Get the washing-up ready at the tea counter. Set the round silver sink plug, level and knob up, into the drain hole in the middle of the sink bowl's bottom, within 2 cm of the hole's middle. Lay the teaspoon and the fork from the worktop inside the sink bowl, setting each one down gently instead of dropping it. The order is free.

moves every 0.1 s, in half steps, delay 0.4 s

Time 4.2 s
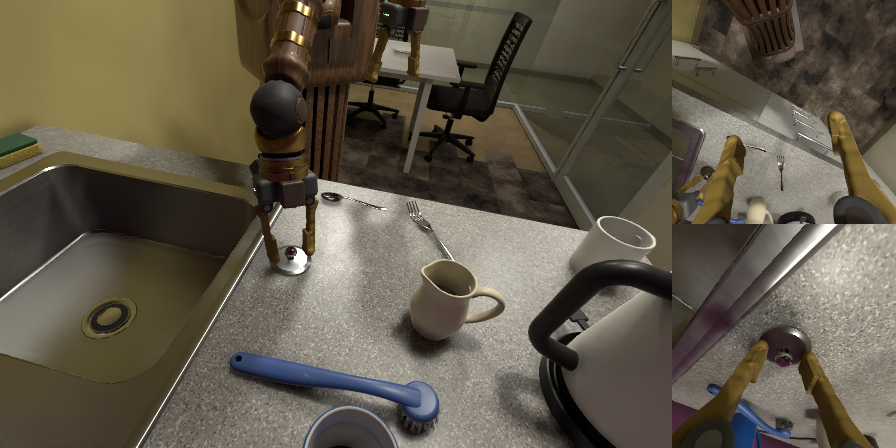C540 R489598342510596473593500537040e483497421 L533553433500600500585500553100e582478489

R497496505
hold
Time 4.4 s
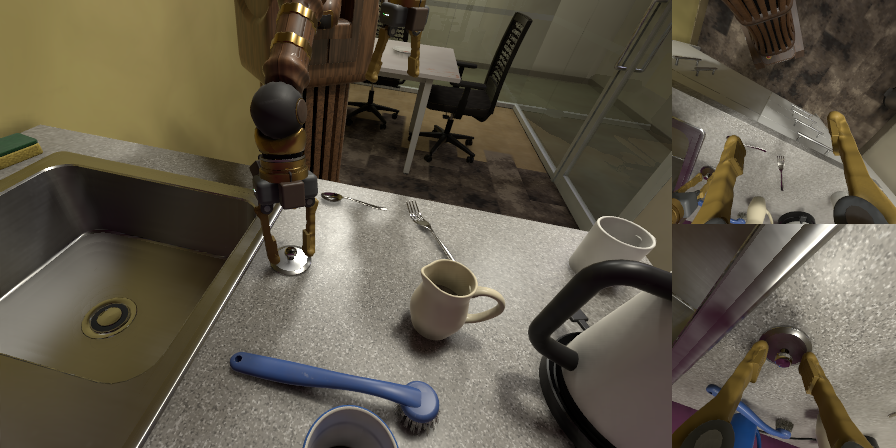C540 R489598342510596473593500537040e483498421 L533553433500600500585500553100e582479489

hold
R497496505499500497460
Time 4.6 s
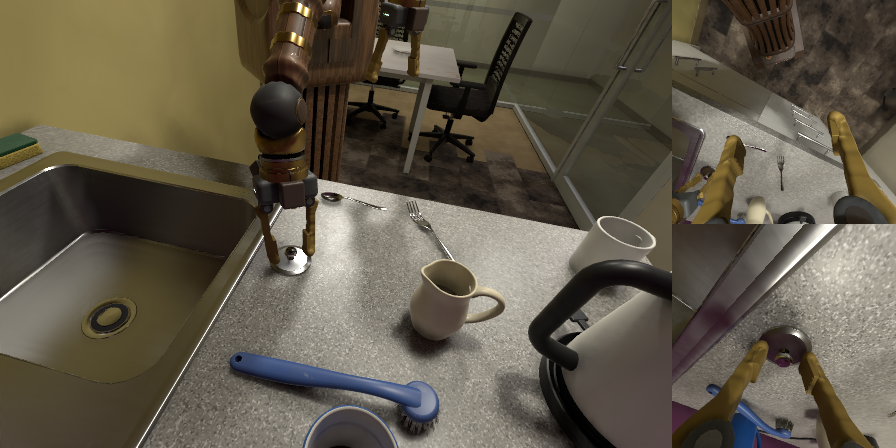C540 R489598342510596473593500537040e483498421 L533553433500600500585500553100e582479489

hold
hold
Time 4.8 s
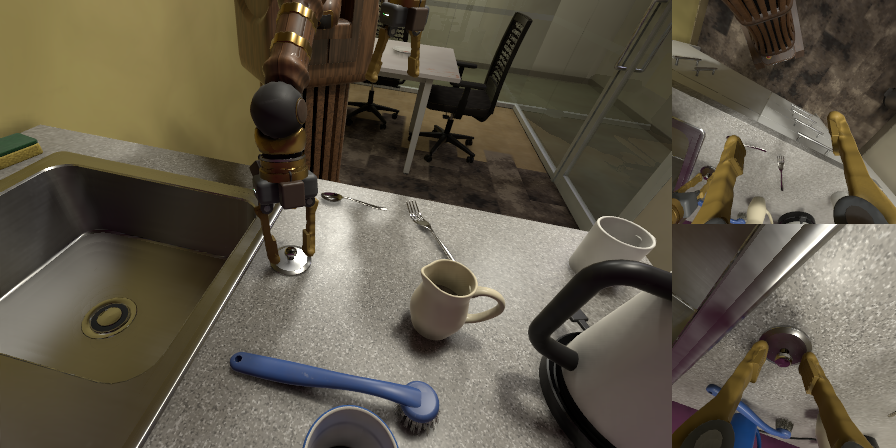C540 R489598342510596473593500537040e483498421 L533553433500600500585500553100e582479489

hold
R497496505
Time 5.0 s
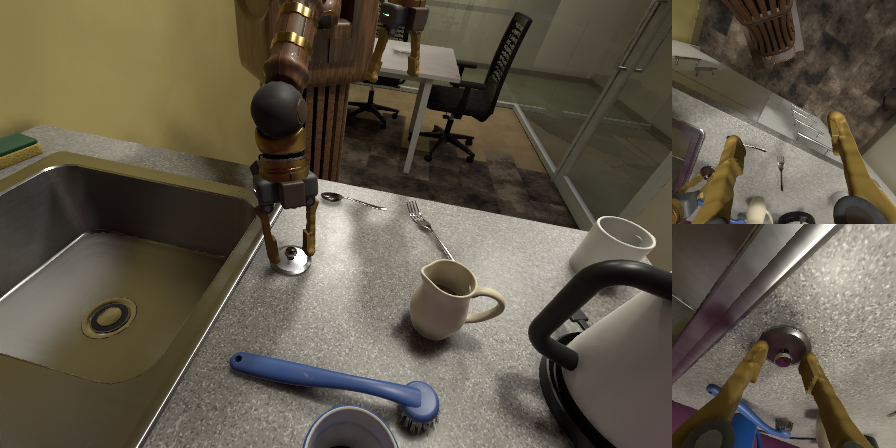C540 R489598343511596473593500537039e483497421 L533553433500600500585500553100e582479489

R497476505500502500500
R495446504e498502499
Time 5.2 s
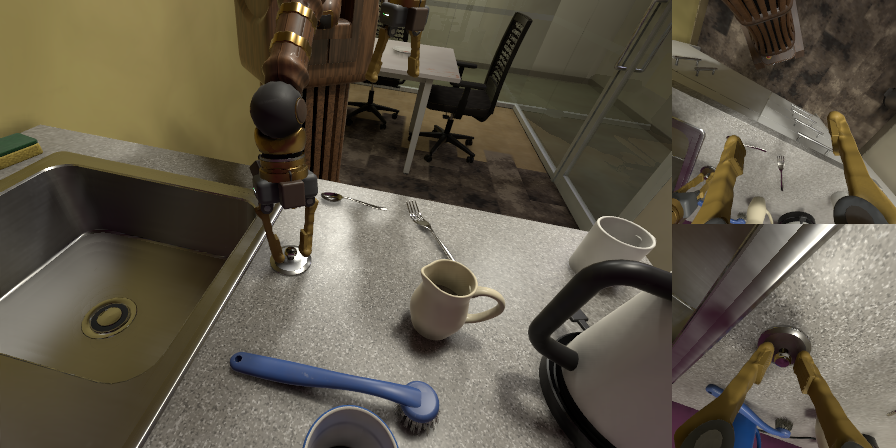C540 R489598342511596473593500537020e483497421 L533553433500600500585500553100e582479489

R473424504498508499500e494480498
R436420502498516499500e483470493
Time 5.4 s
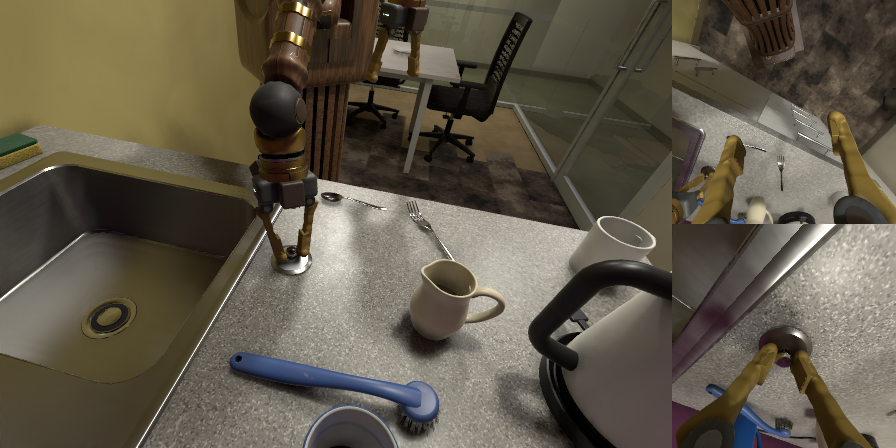C540 R489598342511596473593500537019e483497421 L533553433500600500585500553100e582479489

R398442501498522499500e470482480
R374470497500524500500e458498466
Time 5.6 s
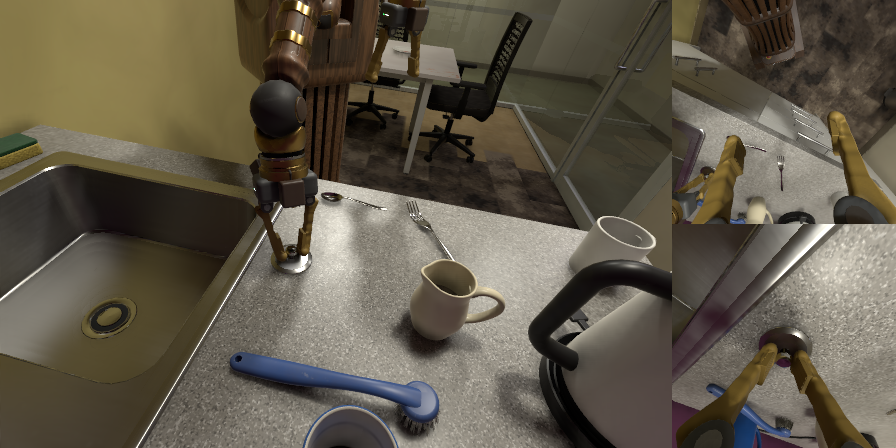C540 R489597342511596473593500537019e483497421 L533553433500600500585500553100e582479489

R364498497501524498500
R361516498500524500500
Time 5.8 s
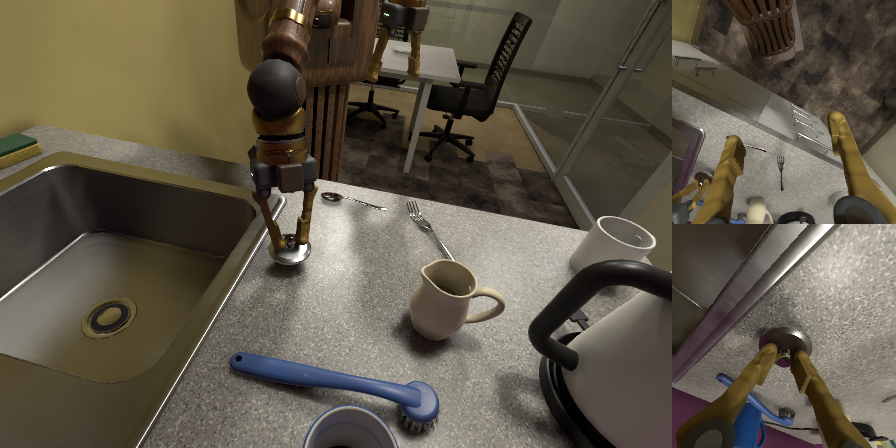C540 R487590343510596472594500535019e483492422 L533553433500600500585500553100e582478489

R362530501500524500500
R365540500500524500500
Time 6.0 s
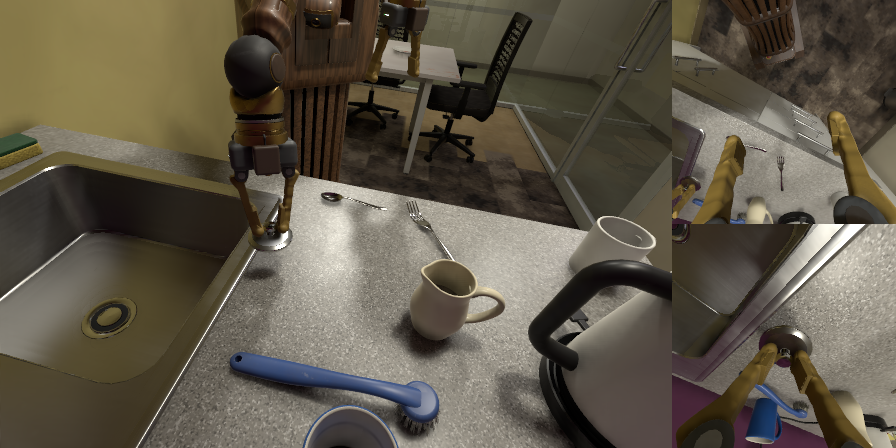C540 R478585342508595471596500528019e481487422 L533553433500600500585500553100e582478489

R369550501500524500500
R372560500499524502500e437572450
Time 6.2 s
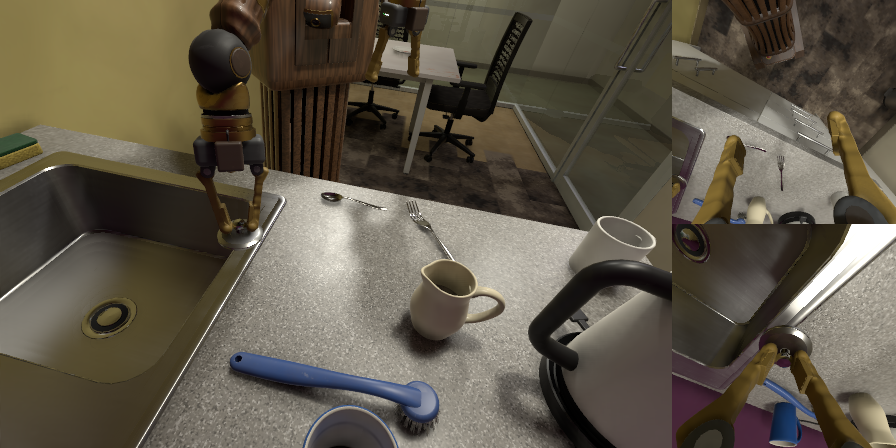C540 R467585342507596471598500521019e476484420 L533553433500600500585500553100e582478489

R379570500497524501500e437580455
R384578501497522501500
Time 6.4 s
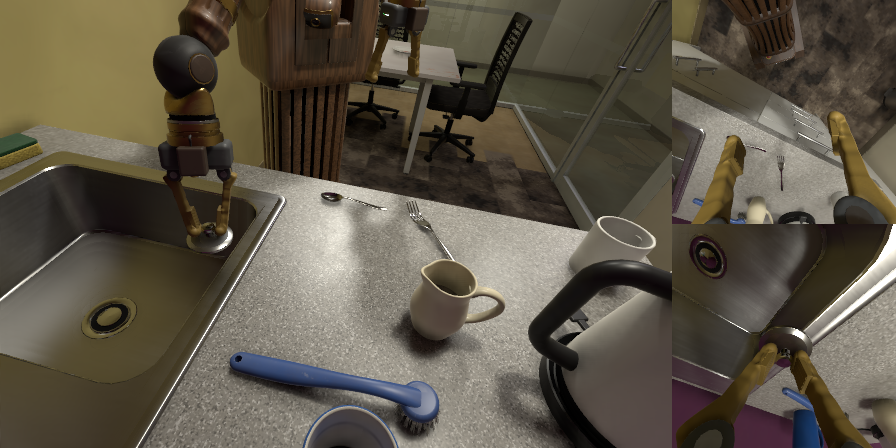C540 R455588341504596471599500514019e471484416 L533553433500600500585500553100e582478489

R390584503498522499500
R391586504500522500500
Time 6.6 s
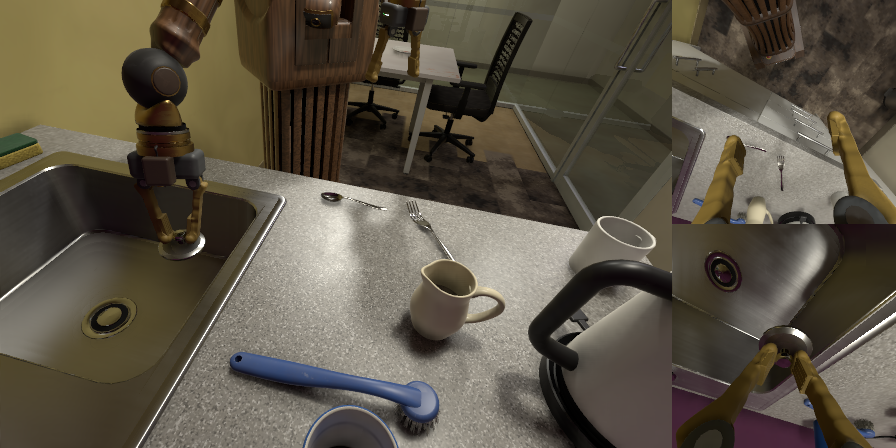C540 R444593341502596471600500507019e465487412 L533553433500600500585500553100e582478489

R394582503498522499500
R398580504497520501500
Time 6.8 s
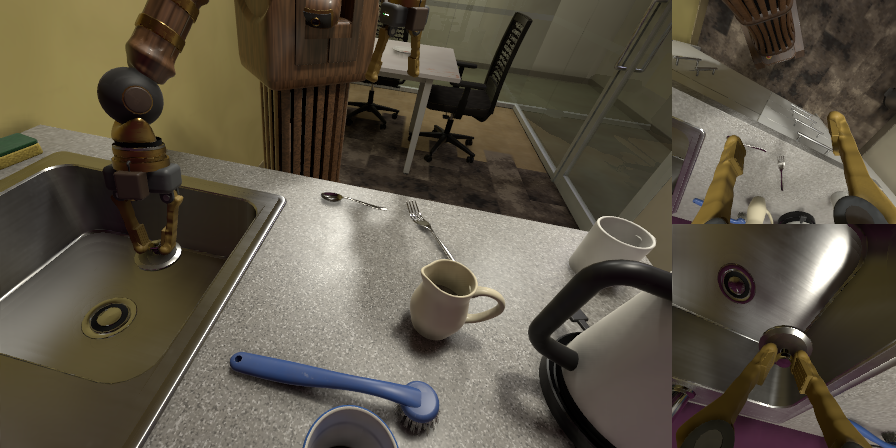C540 R434599341500596471600500500019e458490408 L533553433500600500585500553100e582478489

R410570504497518501500
R425560504499516502500
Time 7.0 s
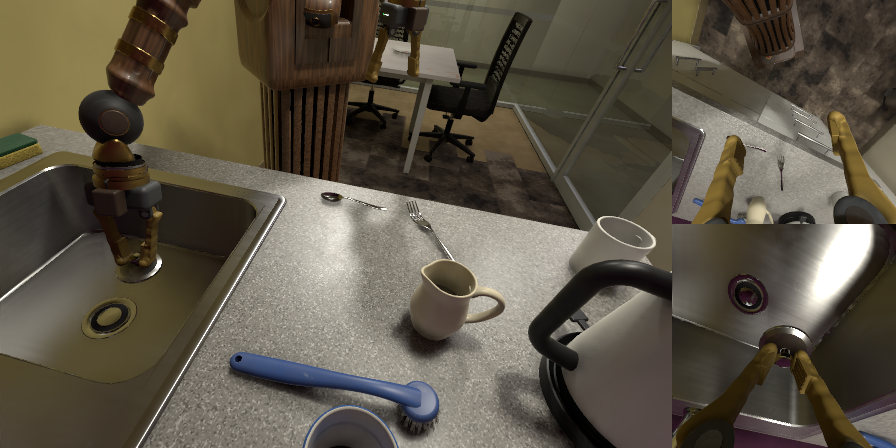C540 R425607340498596471600500494019e452496405 L533553433500600500585500553100e582478489

R448540506500512500500
R471518507
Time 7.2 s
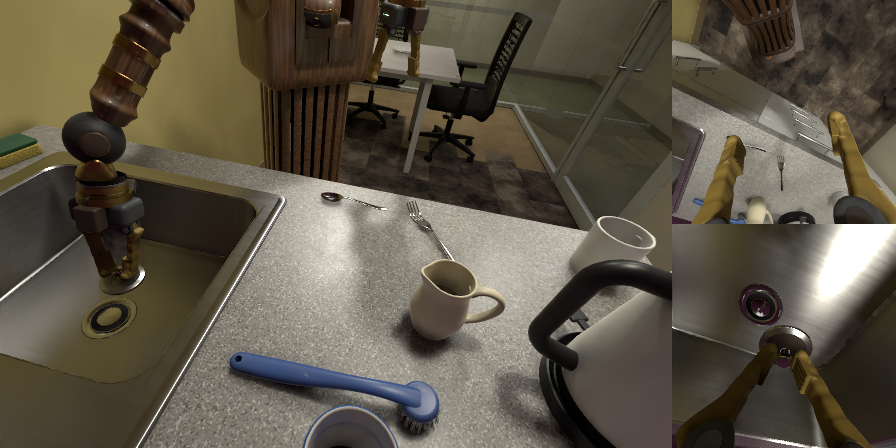C540 R414617340496596471599500486019e443508402 L533553433500600500585500553100e582478489

R487502508
hold
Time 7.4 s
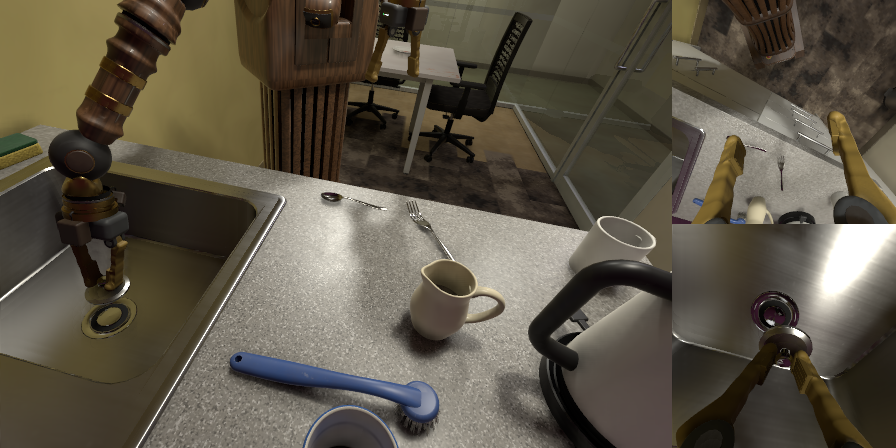C540 R408621340495596471598500482019e441512402 L533553433500600500585500553100e582478489

hold
R498500506
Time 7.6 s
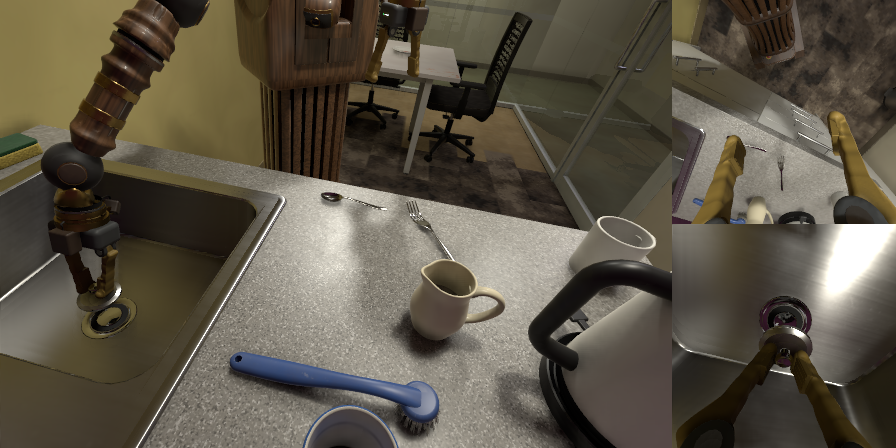C540 R404625340494596472598500478019e438518402 L533553433500600500585500553100e582478489

R498524506
R498548506
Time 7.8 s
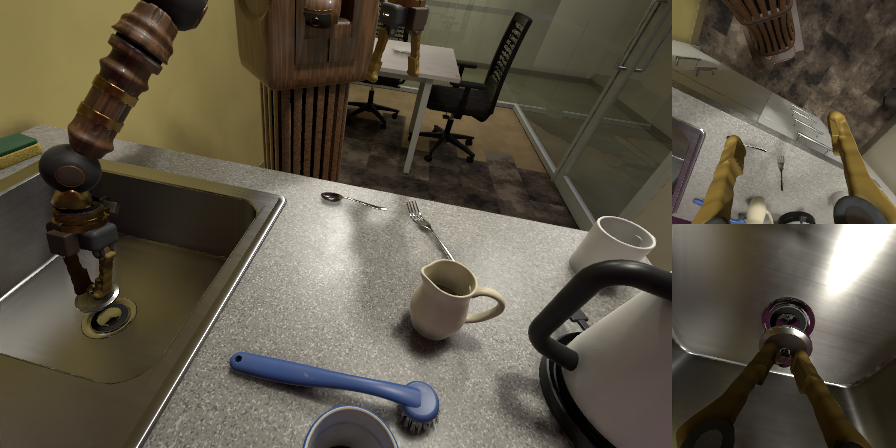C540 R403626340494596472598500478019e437519402 L533553433500600500585500553100e582478489

R497562508
R498560506
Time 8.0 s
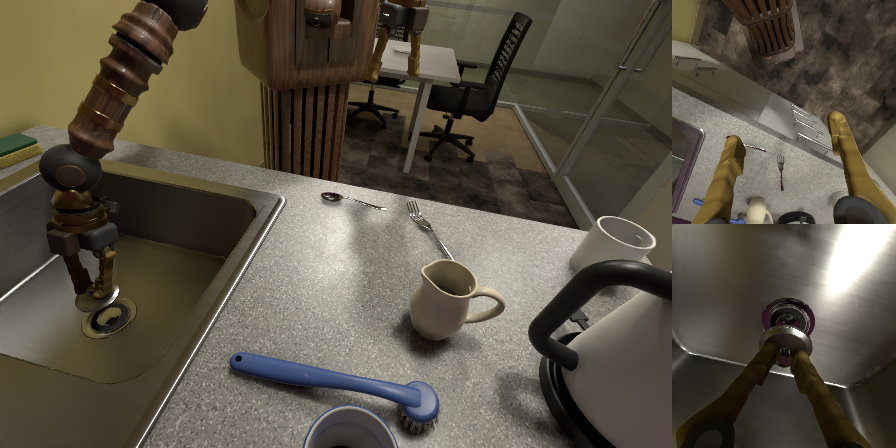C540 R403626340493596472598500478019e437519402 L533553433500600500585500553100e582478489

R497546508
R499532509
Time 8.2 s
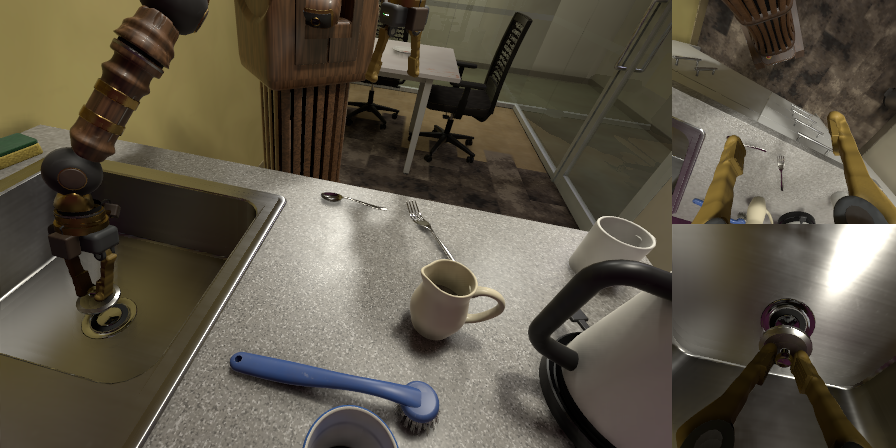C540 R403630340493596472598500478019e436524403 L533553433500600500585500553100e582478489

R498520511
R498514511
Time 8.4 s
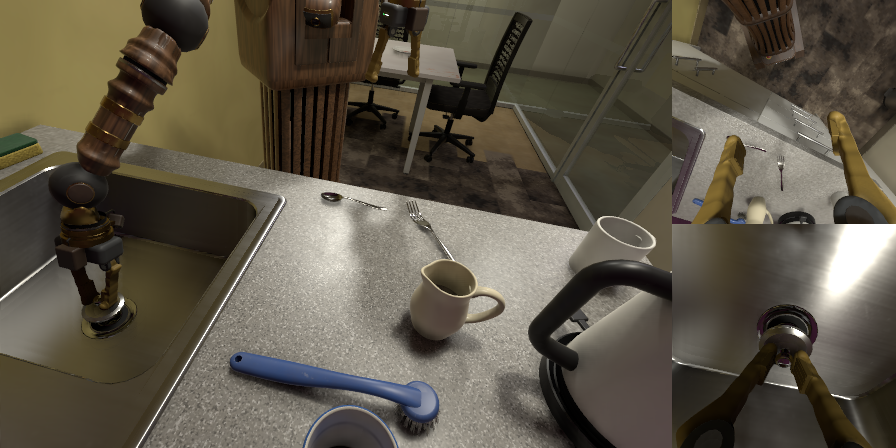C540 R403634340493596472598500478019e436527404 L533553433500600500585500553100e582478489

hold
hold
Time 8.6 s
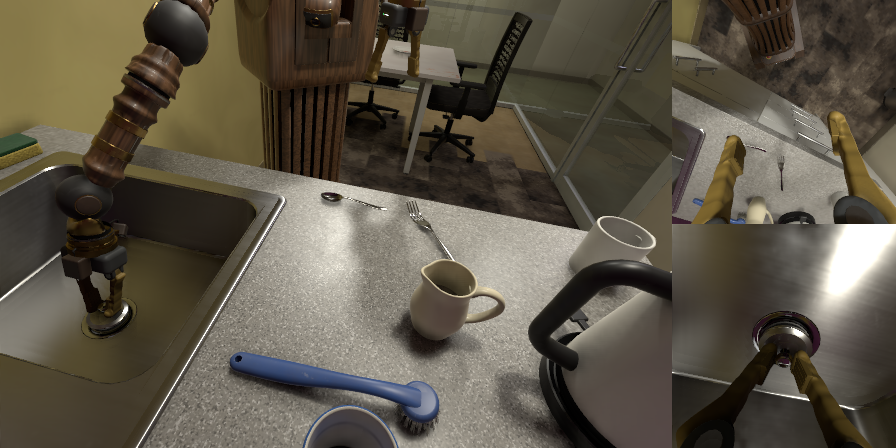C540 R403640340493596472598500478019e434535406 L533553433500600500585500553100e582478489

hold
hold
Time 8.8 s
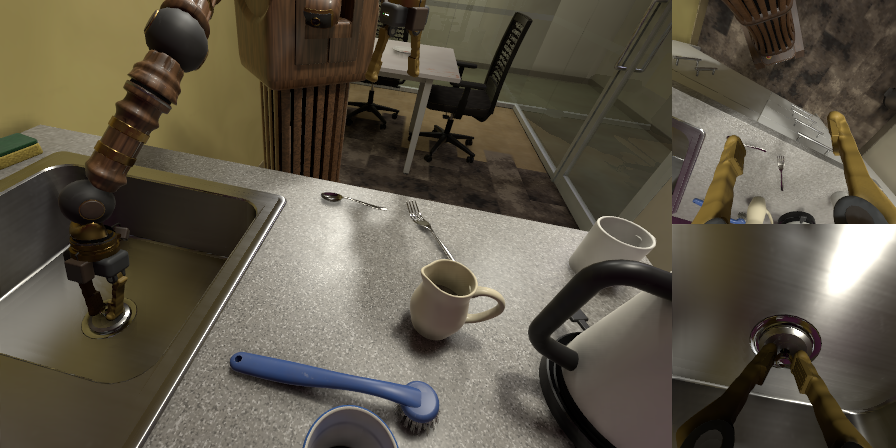C540 R403641339493596472598500478019e433536406 L533553433500600500585500553100e582478489

hold
R498496511
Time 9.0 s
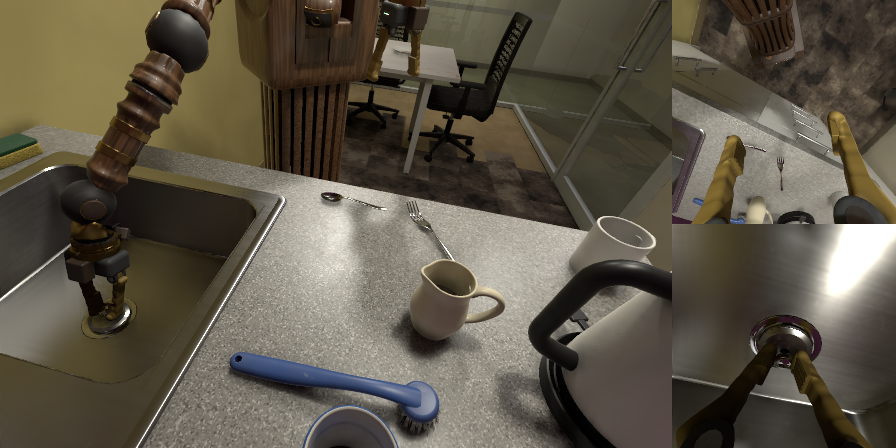C540 R403641339493596471598500478019e433537407 L533553434500600500585500553100e582478489

R498490511
hold
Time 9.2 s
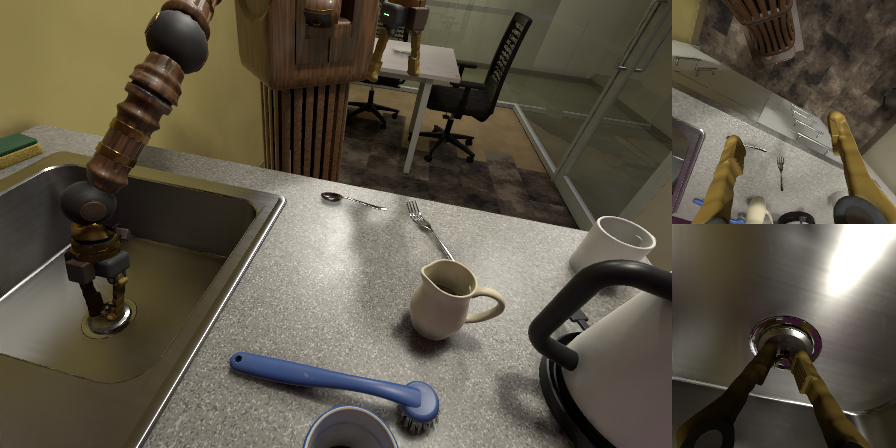C540 R403641339493596472598500478019e433537407 L533553433500600500585500553100e582478489

hold
hold
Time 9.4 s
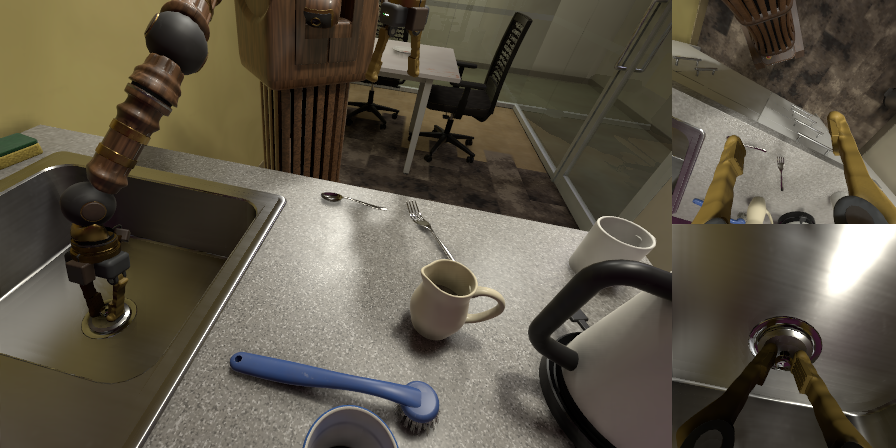C540 R403642339494596472598500478018e433537407 L533553433500600500585500553100e582478489

R498490511498500499516
hold
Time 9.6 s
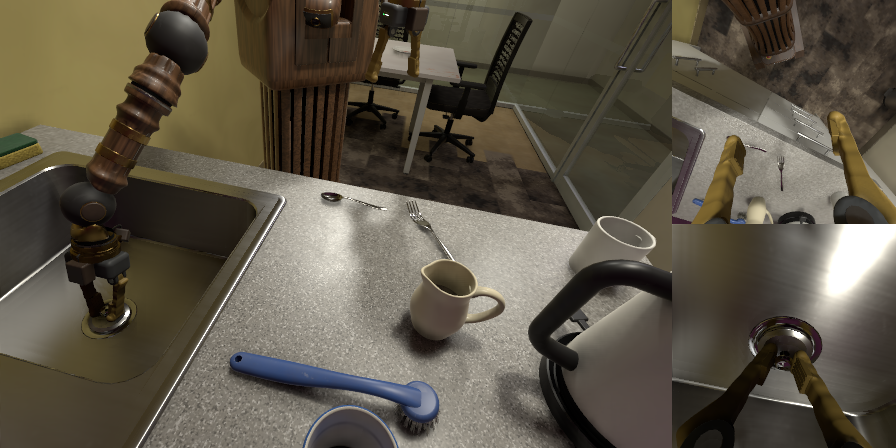C540 R403642339494596472598500478018e433537407 L533553433500600500585500553100e582478489

hold
R499492509
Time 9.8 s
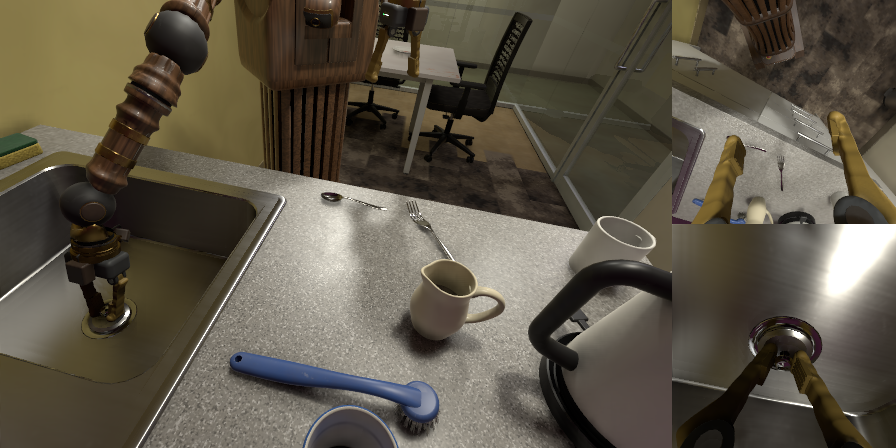C540 R403642339494596472598500478018e433537407 L533553433500600500585500553100e582478489

R497486508
R496462507
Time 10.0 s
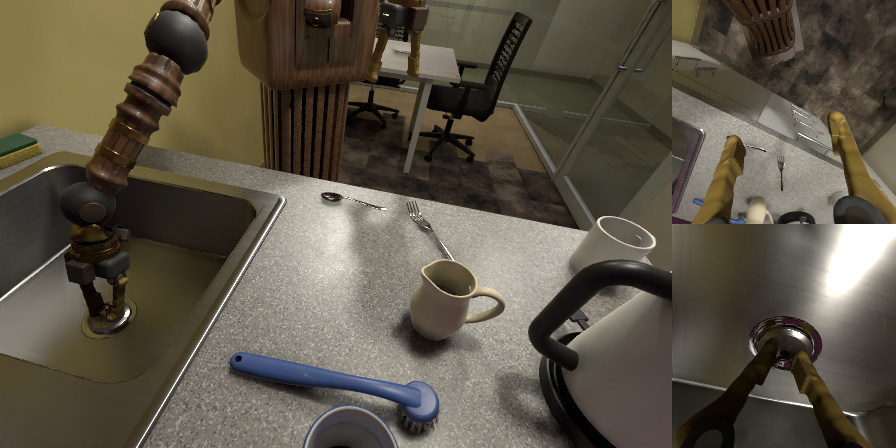C540 R403641340494596472598500478024e433537407 L533553433500600500585500553100e582478489

R497430508499496502500e518450483
R511406512497484501500
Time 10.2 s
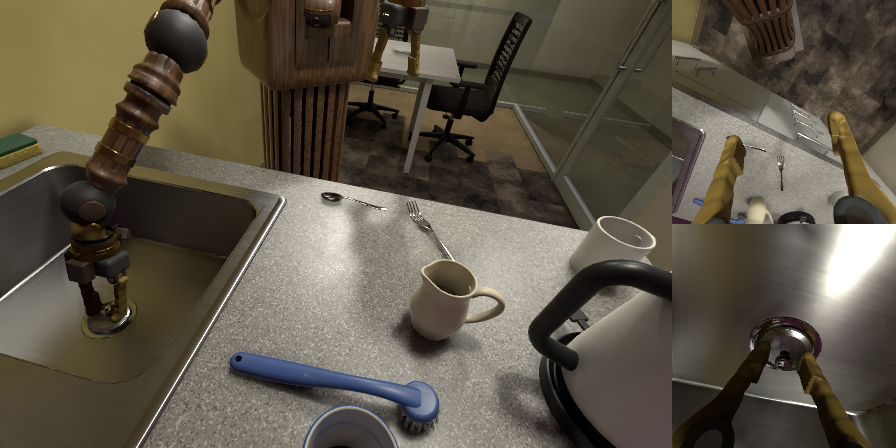C540 R403641340494596472598500478034e433536406 L533553433500600500585500553100e582478489

R531398521498468499500
R557404534498458499500
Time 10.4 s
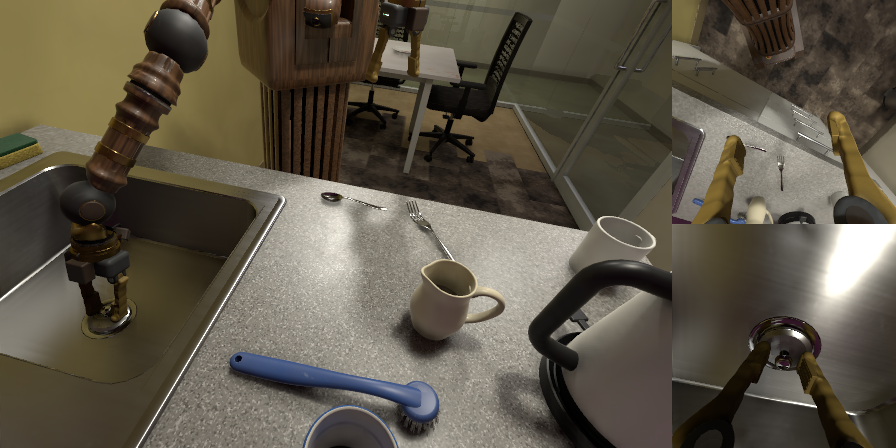C540 R404641340494596472598500478034e433536406 L533553433500600500585500553100e582478489

R579412544498456499500
R596418551500454500500
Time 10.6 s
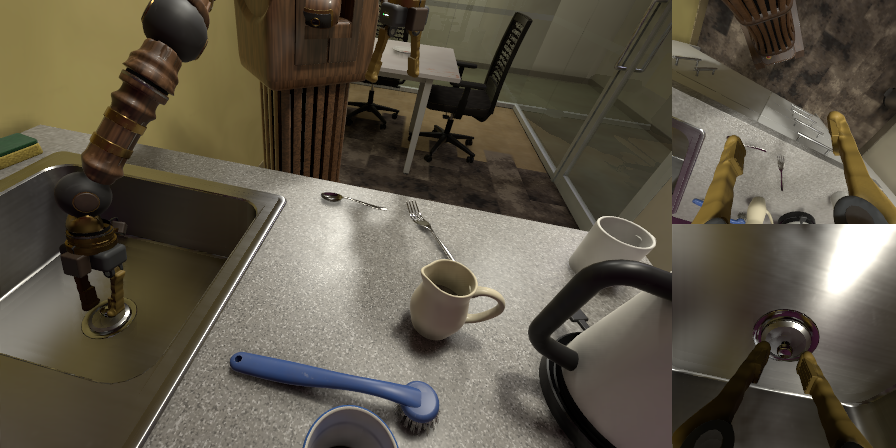C540 R404633340494596471598500481034e435526403 L533553433500600500585500553100e581478489

R604422553500454500500
R606426555500452500500e551422518
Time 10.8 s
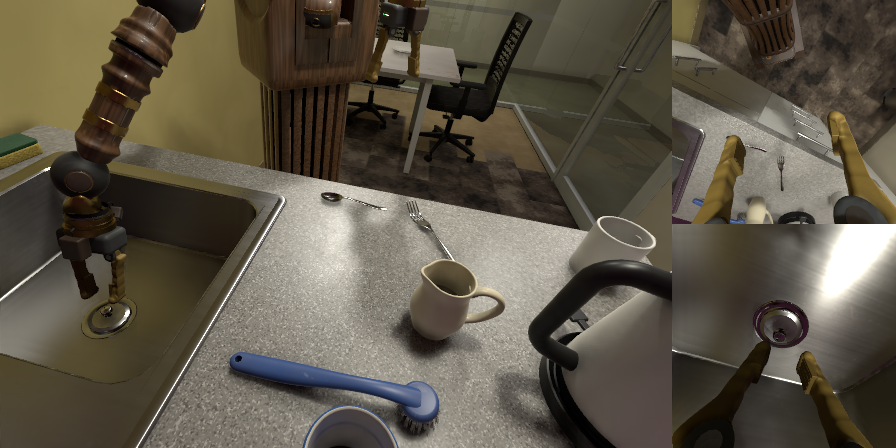C540 R409625342498596470600500493034e436514402 L533553433500600500585500553100e581478489

R607428556498452499500e550428522
R606428555498452499500
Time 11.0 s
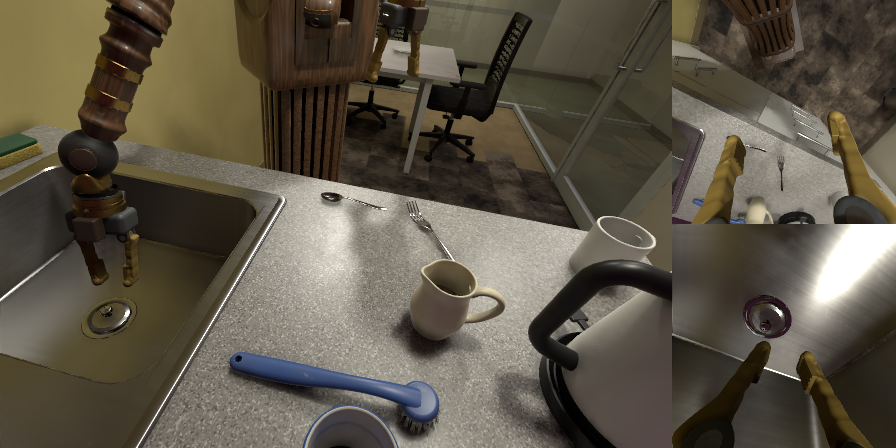C540 R414620344501595470600500502034e437508402 L533553433500600500585500553100e581478489

R606428555498452499500
R607430556499452497500
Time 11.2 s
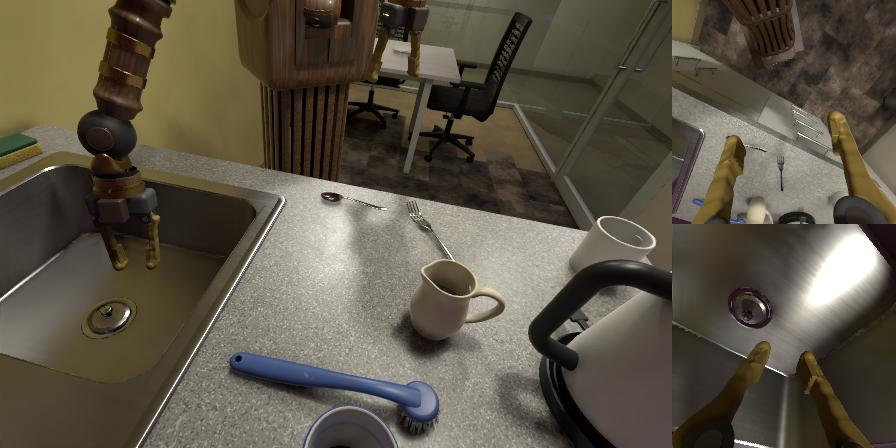C540 R424613348505596471599500516034e440499403 L533553433500600500585500553100e581478489

R607434556499452497500e573460535
R607440556499452497500e573466538
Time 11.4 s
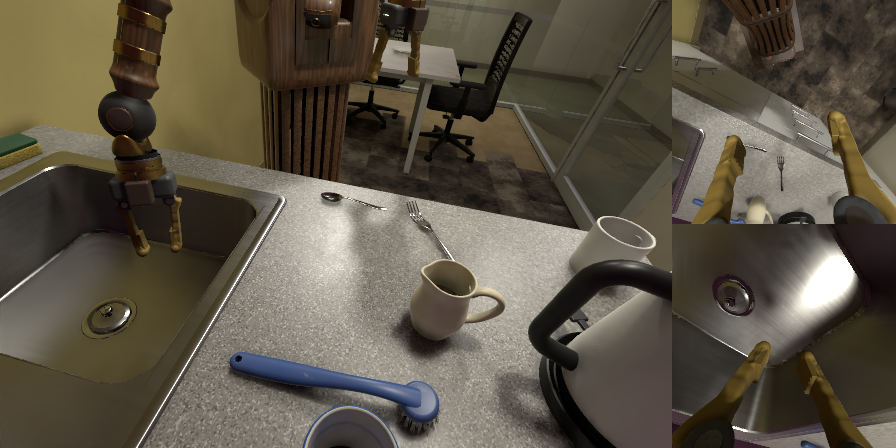C540 R436606353510595472594500534034e443486406 L533553433500600500585500553100e581478489

R610446555498454499500e578476538
R612456556498454499500e582486539
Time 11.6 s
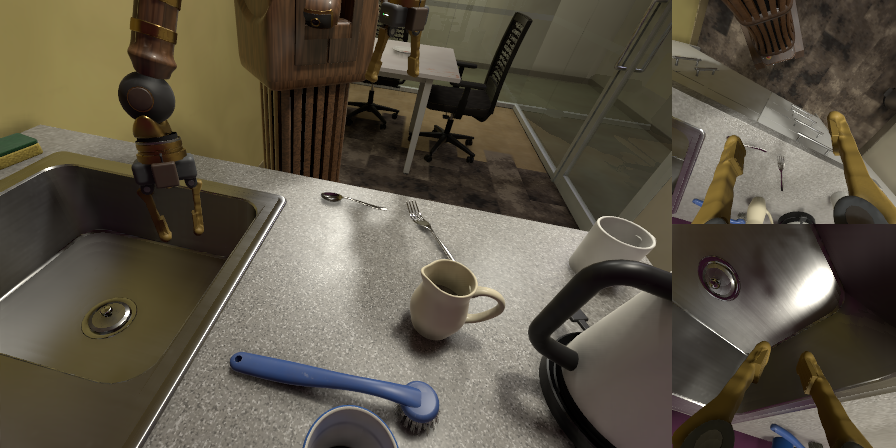C540 R446599357514595473588500547034e447479409 L533553433500600500585500553100e581478489

R614464556498454499500e585496538
R616474557498454499500e586506537
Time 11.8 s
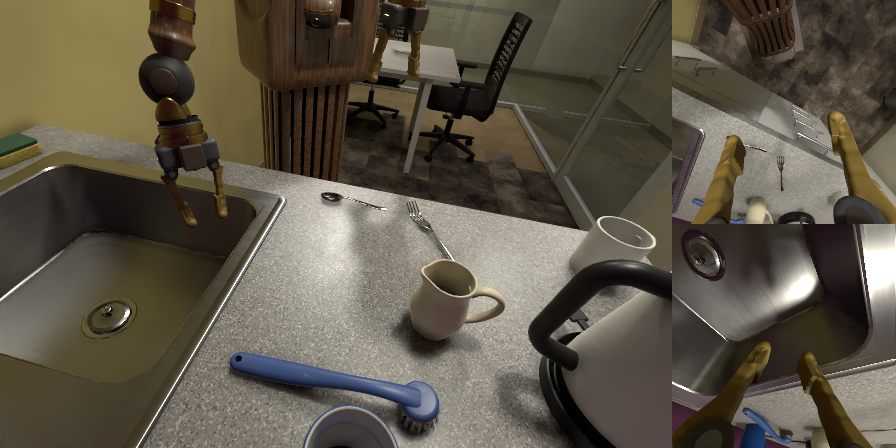C540 R455594362519595476581499559034e451473412 L533553433500600500585500553100e581478489

R616480557499454497500 L498498503
R619488559499452497500
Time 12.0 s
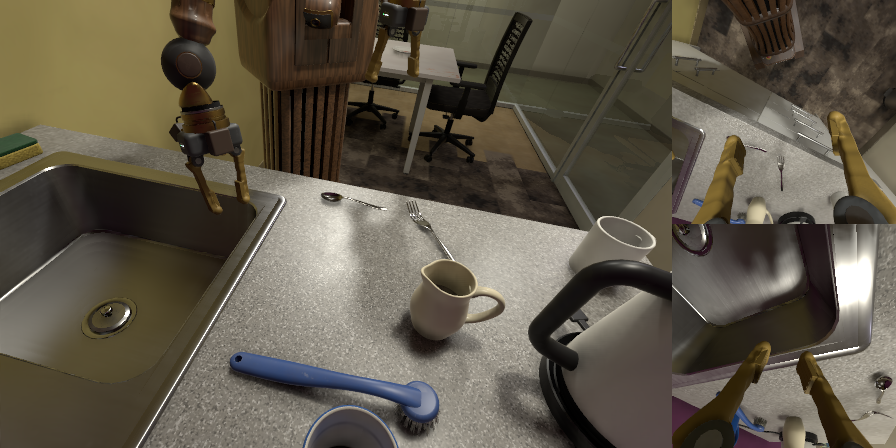C540 R463591365521595478574499567034e453471414 L533553433500600500585500553100e581479489

R619494559499452497500
R618500558498454499500
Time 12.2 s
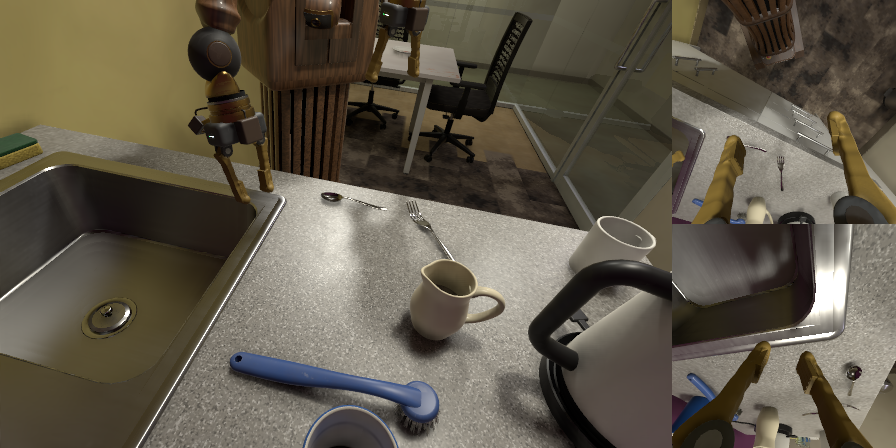C540 R476587370525595481561500579034e460466420 L533553433500600500585500553100e581479489

R610504555498458499500e579544529
R596504548499464497500
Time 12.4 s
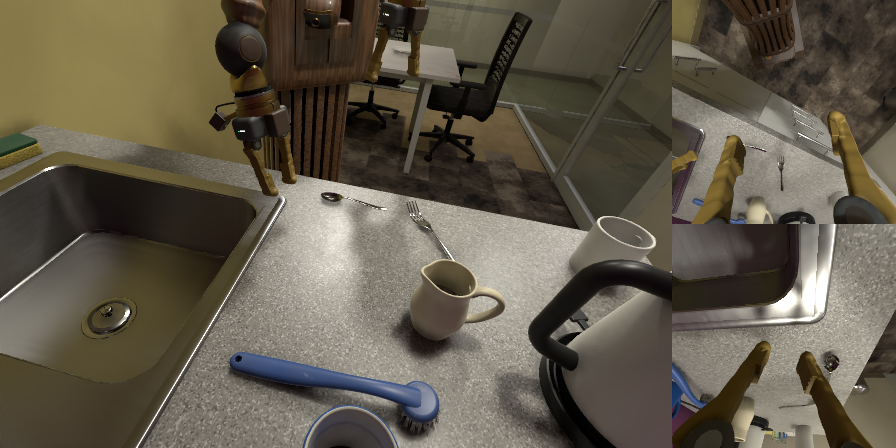C540 R484586374527595484553500585034e463466422 L533553433500600500585500553100e581478489

R577504540499472497500
R547502527499482497500
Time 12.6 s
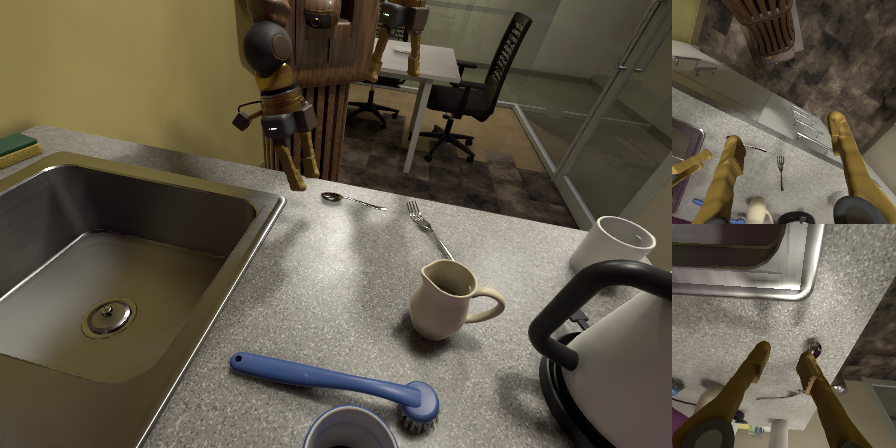C540 R494586378529595488540500592034e469466425 L533553433500600500585500553100e582478489

R522500515
hold
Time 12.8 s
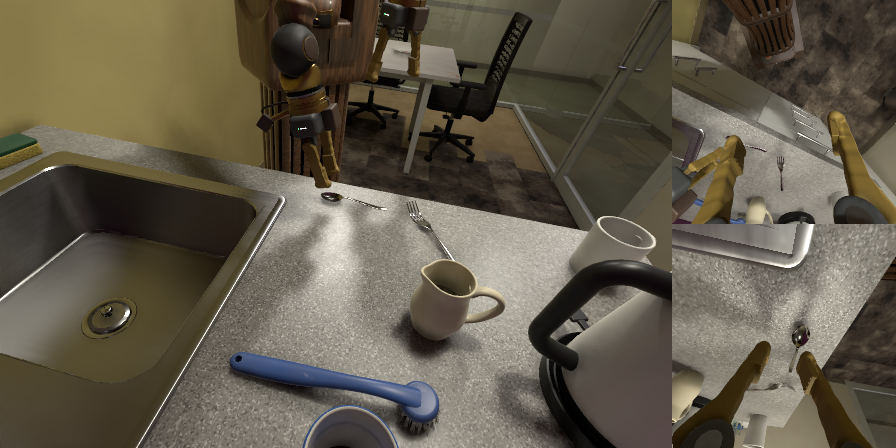C540 R504586383530595491528500596034e475467429 L533553433500600500585500553100e582478489

hold
hold
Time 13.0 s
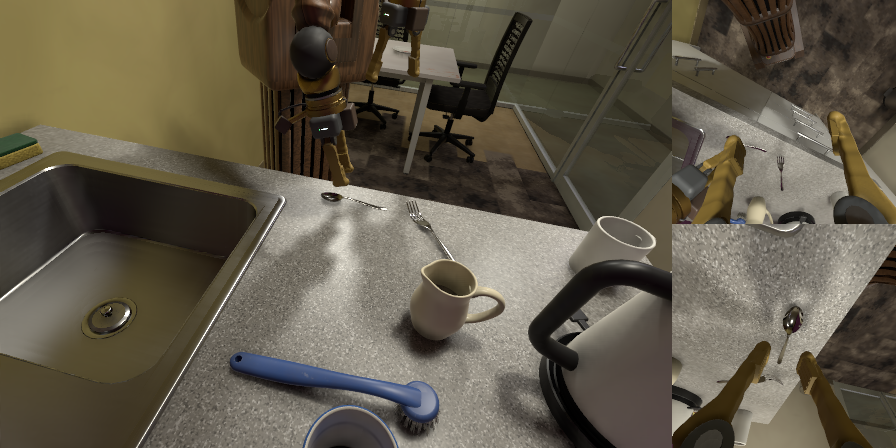C540 R511587386531595494520500598034e479468431 L533553433500600500585500553100e582478489

hold
hold
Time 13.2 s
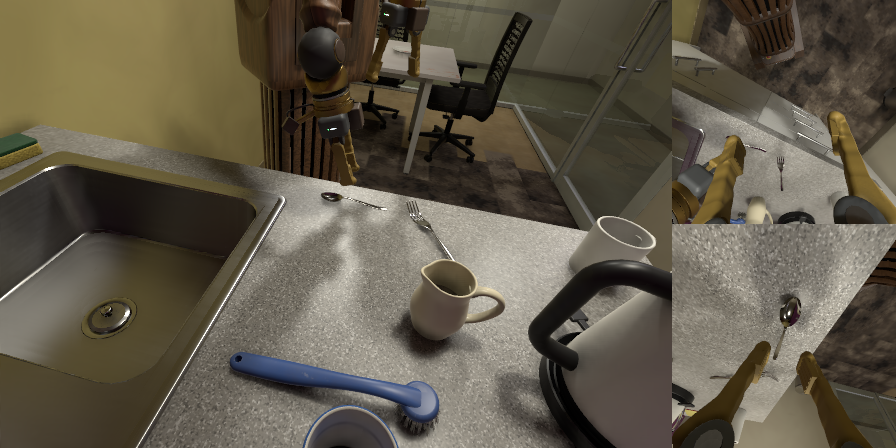C540 R513587387531595495517500599034e481469432 L533553433500600500585500553100e582478489

hold
hold
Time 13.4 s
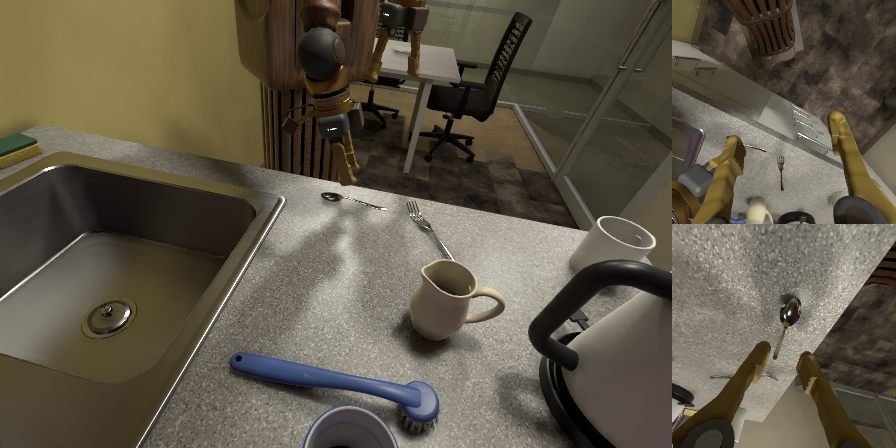C540 R513587387532595495517500599034e481469432 L533553433500600500585500553100e582478489

hold
R503524499498500499491
R509550497
R515566496
